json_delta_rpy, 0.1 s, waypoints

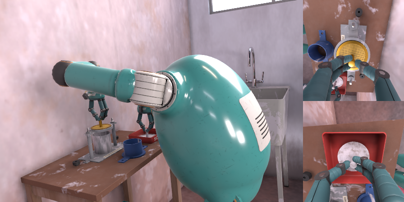R 409 -240 54, 1 1 -100, -100 -1 -1, 6, tips 0 -15 145, 12 6 145, -12 9 147. L 512 4 176, 0 0 -100, 100 2 0, 6, tips 0 11 145, 12 -10 145, -12 -14 146. Base. Camera -396 939 454, 53 -83 -17, -85 -52 -10

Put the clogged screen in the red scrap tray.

{"right": {"position": {"x": -0.4, "y": 0.1, "z": -1.0}, "rotation": {"roll": 0.6, "pitch": 0.0, "yaw": -0.1}, "grip": 0.09, "thumb": {"thumb_x": 0.0, "thumb_y": -3.8, "thumb_z": 0.5}, "index": {"index_x": 0.0, "index_y": 3.3, "index_z": 0.3}, "middle": {"middle_x": 0.0, "middle_y": 3.4, "middle_z": 0.0}}, "left": {"position": {"x": -0.2, "y": 0.3, "z": -1.3}, "rotation": {"roll": -0.5, "pitch": 0.1, "yaw": -0.5}, "grip": 0.09, "thumb": {"thumb_x": 0.0, "thumb_y": 3.8, "thumb_z": 0.1}, "index": {"index_x": 0.0, "index_y": -3.5, "index_z": 0.4}, "middle": {"middle_x": 0.0, "middle_y": -3.5, "middle_z": 0.3}}, "base": {"forward": 0.1, "left": -0.4, "turn_left": 0.0}}
